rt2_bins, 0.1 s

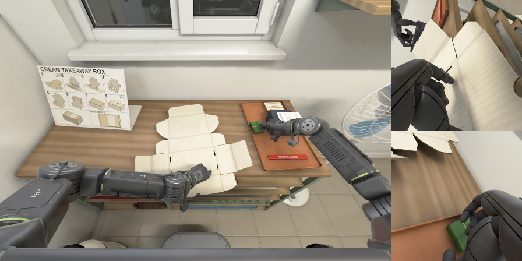R 553 -332 833, 11 7 -99, 77 62 13, 27, tips 13 12 91, 13 66 92, 6 37 63, -8 34 55, -18 33 50. L 378 -18 782, 44 6 -90, -34 94 -10, 59, tips 16 9 102, 13 -89 104, 5 -36 62, -9 -34 55, -18 -33 50. Base. Head 0 52. Camera 128 -2 1405, 62 0 -78, 0 -100 0

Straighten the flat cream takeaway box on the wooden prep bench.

0 134 138 124 126 130 142 171 128 128 128 128 128 128 128 128 128 128 128 128 128 128 128 128 128 128 128 128 128 75 131 128 128 128 128 128 128 128 128 128 128 128 128 128 128 128 128 128 128 128
